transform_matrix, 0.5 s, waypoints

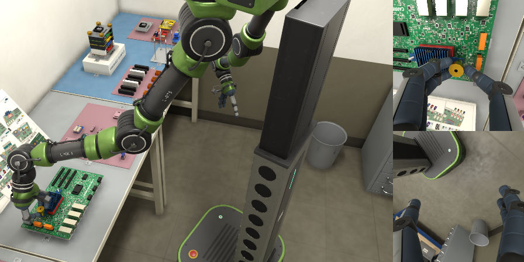R 293 -377 800, -26 18 -95, 83 -46 -31, 126, tips 0 -75 146, 12 74 147, -12 74 147. L 480 593 939, 6 -17 -98, -28 94 -18, 18, tips 0 17 145, 12 -19 147, -12 -17 147. Base. Camera -332 883 2000, 39 -60 -70, -83 -56 2
right matrix: 0.497 0.829 -0.256 0.293 0.867 -0.463 0.182 -0.377 0.032 -0.313 -0.949 0.800; gripper: 0.126; thumb: 0.000 -0.075 0.146; index: 0.012 0.074 0.147; middle: -0.012 0.074 0.147
left matrix: -0.959 -0.278 0.056 0.480 -0.283 0.944 -0.168 0.593 -0.006 -0.177 -0.984 0.939; gripper: 0.018; thumb: 0.000 0.017 0.145; index: 0.012 -0.019 0.147; middle: -0.012 -0.017 0.147
base: 0.000 0.000 0.000

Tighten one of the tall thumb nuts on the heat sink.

right matrix: 0.497 0.829 -0.256 0.293 0.867 -0.463 0.182 -0.377 0.033 -0.312 -0.949 0.800
left matrix: -0.829 0.553 -0.087 0.484 0.560 0.816 -0.142 0.593 -0.008 -0.167 -0.986 0.940; gripper: 0.000; thumb: 0.000 -0.002 0.136; index: 0.012 -0.001 0.140; middle: -0.012 -0.002 0.140
